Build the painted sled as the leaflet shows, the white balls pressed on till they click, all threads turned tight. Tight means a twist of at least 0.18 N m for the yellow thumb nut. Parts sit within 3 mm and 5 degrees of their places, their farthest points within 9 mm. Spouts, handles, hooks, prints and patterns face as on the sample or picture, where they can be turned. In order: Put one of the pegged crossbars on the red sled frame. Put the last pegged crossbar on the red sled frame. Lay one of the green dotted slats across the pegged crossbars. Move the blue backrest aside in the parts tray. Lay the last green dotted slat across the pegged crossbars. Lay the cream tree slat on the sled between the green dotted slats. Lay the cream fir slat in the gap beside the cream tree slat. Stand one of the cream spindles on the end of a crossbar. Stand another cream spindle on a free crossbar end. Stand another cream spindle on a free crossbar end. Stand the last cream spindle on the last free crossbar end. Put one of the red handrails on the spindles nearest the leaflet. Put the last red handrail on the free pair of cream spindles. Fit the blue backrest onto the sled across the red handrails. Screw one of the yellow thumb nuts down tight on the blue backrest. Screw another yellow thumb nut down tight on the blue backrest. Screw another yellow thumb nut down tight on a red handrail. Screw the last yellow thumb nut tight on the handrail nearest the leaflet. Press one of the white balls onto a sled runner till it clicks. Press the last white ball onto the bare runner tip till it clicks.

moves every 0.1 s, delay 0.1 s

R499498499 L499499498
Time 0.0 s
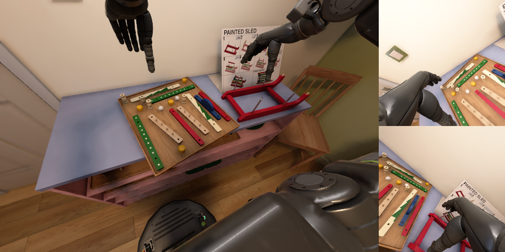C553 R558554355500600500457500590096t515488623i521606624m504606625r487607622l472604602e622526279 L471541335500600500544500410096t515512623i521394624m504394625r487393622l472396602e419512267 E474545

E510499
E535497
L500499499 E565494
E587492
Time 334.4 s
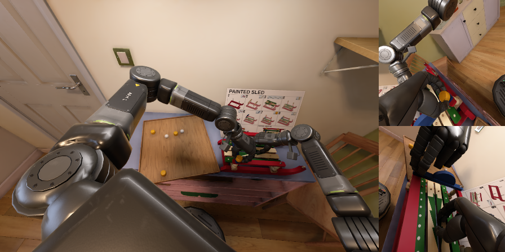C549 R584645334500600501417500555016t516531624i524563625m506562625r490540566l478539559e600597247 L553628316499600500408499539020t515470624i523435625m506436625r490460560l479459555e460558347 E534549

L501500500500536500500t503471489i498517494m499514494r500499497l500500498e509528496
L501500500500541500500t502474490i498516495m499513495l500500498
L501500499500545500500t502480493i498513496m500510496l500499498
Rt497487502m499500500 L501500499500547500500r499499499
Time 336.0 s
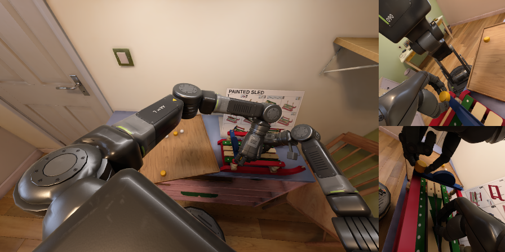C549 R584645334500600501417500555014t516533625i524562625m506563625r490540566l478539559e600597247 L553628315500600499549501587020t515471624i524436625m507437625r490457556l478458551e495566336 E534549

Rt496485502
Lt504471489i498515495m499512495
Rt496485502i500501500 L500500501500498500500t502486496i499507498m499506498
L499500501501496500500t500501500i499500500m501500500
Rt496484502 L499500501501491500500i500499500m500499500
L500500501501485500500t500501500i500498500m500498500
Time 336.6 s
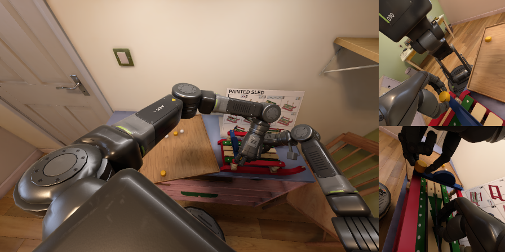C549 R583645334500600501417500555015t516533624i524562625m506563625r490540566l478539559e600597248 L553628315500600500546500589023t514473624i524435625m507436625r490457556l478458551e494566336 E534549

L500501501500471500500t501501500i500498500m500498500
Rm501500500 L500501502500455500500t501502500i500496500m500497500e461502517
L500501502500444500500t502504500i500495500m500496500r500500503l500501501
L500499501500440500500i500497500m500496500r500503506l501502505
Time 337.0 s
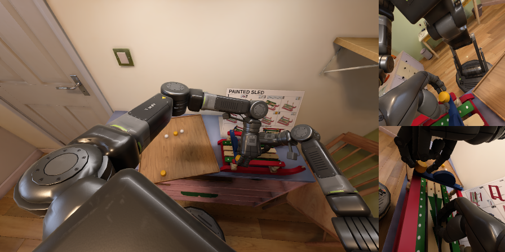C549 R583645334500600501417500555015t516532624i524562625m506562625r490540566l478539559e600597248 L553628315500600501499499600028t514475625i524432625m507433625r490457556l478458551e484568340 E534549

L500499500499444499500t501502500m500498500r500502504l500501504e451493513
L502499500500449499500r500502506l500501503
Rt497485502 L502499500500453499500t500499500r500501505l501502503e472477507
L502499500499459499500l501502503
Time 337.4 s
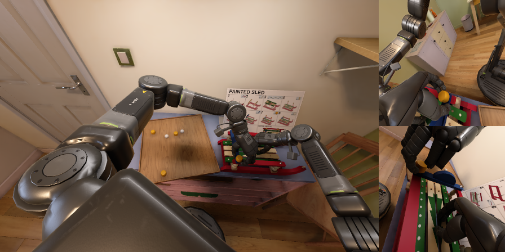C549 R584645334500600501417500555016t515532624i524562625m507562625r490540566l478539559e600597247 L553628315499600501429499571033t515478624i524430625m507430625r490459563l478460555e466565346 E534549

Rm499500500 L501500500499464500500
L501501500499466500500e490497501
L502500500500466500500l500499501
Ri500501501 L502500500500464500500
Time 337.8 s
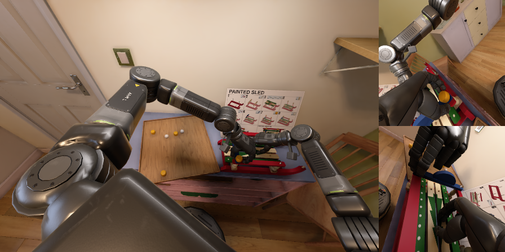C549 R584645334500600501417500555016t515531624i524562625m506562625r490540566l478539559e600597248 L552628315500600500404500526032t515477625i524430625m507430625r490460566l479462558e460558347 E534549

Rt497486502 L503499501500463500500
L502500501500459500500l500500501
L503500501500451500500
Ri501503500 L503500501500444500500
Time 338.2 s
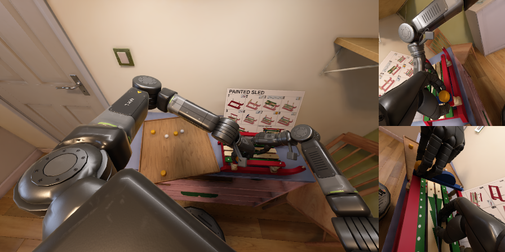C549 R584645334500600501416499555016t515531624i523561625m506562625r490540566l478539559e600597247 L553628315500600500404500471032t515477625i524430625m507430625r490460566l479461559e460565346 E534549

Rt498487502 L503500501500441500500e545525486
Rt498488502 L502500500501450500500
Ri501502501 L502500500501471501500
Rm501500500
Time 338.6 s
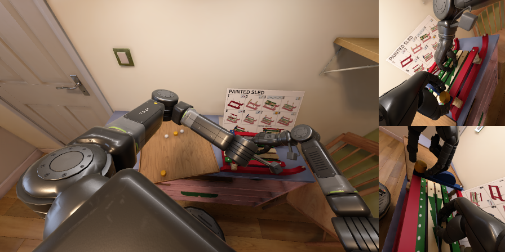C549 R583645335500600501417499555016t515532624i524563625m506562625r490540566l478539559e600597248 L553628315501600500449500414032t515477625i524430625m507430625r490460566l479461559e474576342 E534549

Rt497487503
Ri500502501
hold
hold
R503518495 L501500500500501500500t500495500i500504500m500504500
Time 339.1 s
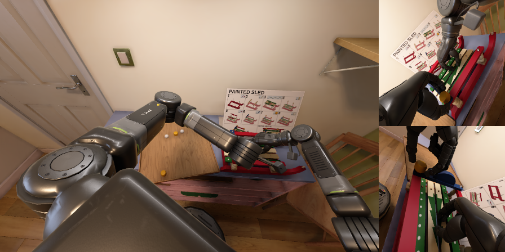C549 R584645334500600501417499555015t515532624i524563626m507562625r490540566l478539559e600597248 L553628316500600500452500412032t515477625i524430625m507430625r490460566l479461559e477577341 E534549

L501500501500503500500i500505500m500505500
L501500501500507500500t499495500m500505500
Rt498487502 L501500501500513500500t499498500i500505500m500505500
L501501501500527500500t499499500i500501500m499500500e477488509
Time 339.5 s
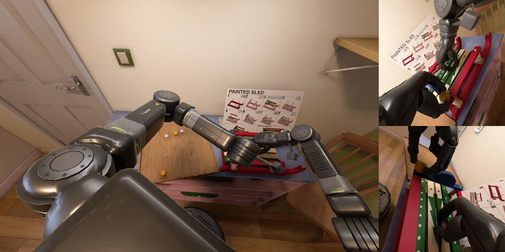C549 R584645334500600501417499555015t515532624i524563626m507562625r490540566l478539559e600597247 L553628315500600500446500416025t516473625i524434625m507434625r490460566l479461559e476576341 E534549

L501501501500539501500t500488497i499505499m499505498r500500499l500500499
Ri500501500 L501500500500546501500t502476492i498510497m499510496r500500497l501500498
L501500501499547500500t503468487i498515495m500514494l501499497e469480508
Rt498487502 L501500501499546500500t503470488r500500497
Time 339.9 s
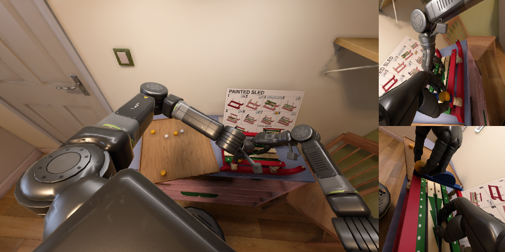C549 R584645334500600501417499555015t515532624i524562626m507562625r490540566l478539559e600597247 L553628315499600501410499457021t516471624i524435625m506435625r490460564l479461558e465571345 E534549

L501500500499545500500i498516494m500515493r500500497l501500497e488473505
L501500500499541500500r500500497l500500498e498468504
L501500500499536500500r500500497l500500498
L501500500499532500500r500500497l500500498
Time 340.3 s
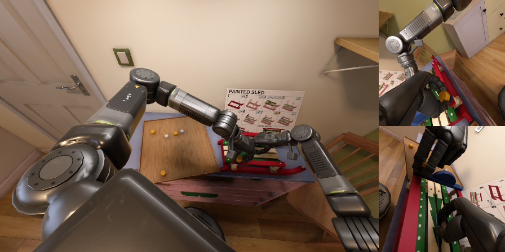C549 R583645334500600501416499555016t515532624i524563625m507562625r490540566l478539559e600597247 L553628315499600500401499517020t516470624i525435625m506435625r490460561l479461555e459559347 E534549

L501500500500532500500
Ri501501500 L501500500500533500500m499515494r500499498l500499498e506518498
L501499500499535500500e508530496
L501499500499540500500
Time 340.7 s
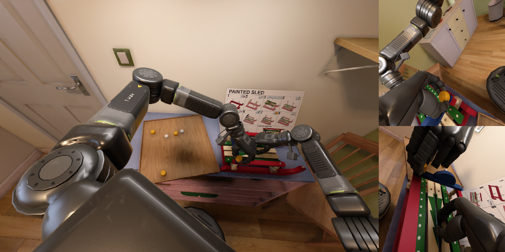C549 R584645334500600501417499555016t515532624i524563625m507562625r490540566l478539559e600597247 L553629316500600501419499559020t516470624i525436625m506435625r490460558l479460552e462559347 E534549

L501500500500545500500r499499499l500499499
L501500500500547500500
L501499500500547500500
Ri500500501 L501499500500547500500r500499499l500499499e542499488
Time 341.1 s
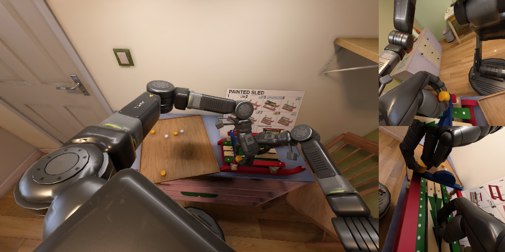C549 R584645334500600501417500555016t516532624i524563625m507562625r490540566l478539559e600597247 L553629315500600500470500595020t515470624i525436625m505436625r490459557l478459551e472568344 E534549

L500499500500547500500
Ri499500501 L500499500501547501500e541492484
L500499500501541501500e535489485
L500499500500524501500
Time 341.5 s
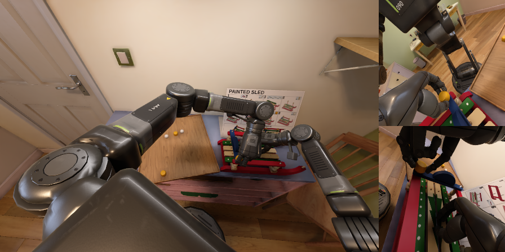C549 R583645334499600501416499555016t516531624i524562626m507562625r490540566l478539559e600597247 L553628315500600500536500593020t515470624i525436625m505436625r490458556l478458551e489567338 E534549

Rt498487503i500501500 L500499500500509500500
hold
hold
hold
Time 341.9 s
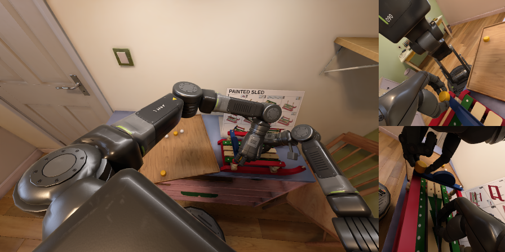C549 R583645334500600501416499555015t516532624i524562626m507562625r490540566l478539559e600597247 L553628315500600499549500587020t516471624i525436625m505436625r490458556l478458551e495565336 E534549

L500499500501497501500t502473490i497514496m500513495r500499500
Rt497486502 L500500500501495501500t501487497i498506499m500506498
L500500500500489500500t500501500i500499500m500499500r500501500
L500500501500480500500r500501500
